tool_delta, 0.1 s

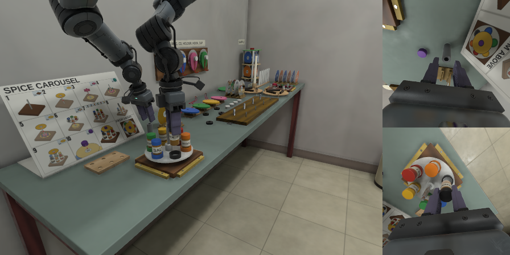R -62 248 662, 0 100 0, 41 0 -91, 28. L -197 294 935, 15 96 21, -82 0 58, 36. Base. Camera 1164, -1 35 94, 100 3 0

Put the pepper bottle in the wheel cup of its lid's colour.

R497503518500500500472 L500500500 B500500500
